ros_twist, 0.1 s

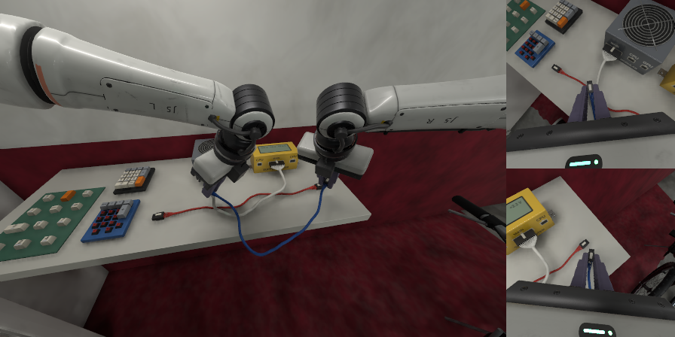R 483 -242 79, 37 -33 -87, -67 -75 0, 13. L 483 71 79, 33 38 -86, 76 -65 0, 13. Base. Head -6 37. Camera 157 -8 385, 80 -8 -60, -10 -100 0

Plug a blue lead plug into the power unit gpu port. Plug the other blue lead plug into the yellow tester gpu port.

right_twist: {linear: {x: 0.038, y: 0.062, z: 0.002}, angular: {x: -0.01, y: -0.01, z: 0.77}}
right_gripper: {position: 0.000}
left_twist: {linear: {x: 0.062, y: -0.072, z: 0.000}, angular: {x: 0.06, y: 0.02, z: -0.73}}
left_gripper: {position: 0.000}
cmd_vel: {linear: {x: 0.000, y: 0.000}, angular: {z: 0.00}}
head: {pan: 0.00, tilt: 0.00}
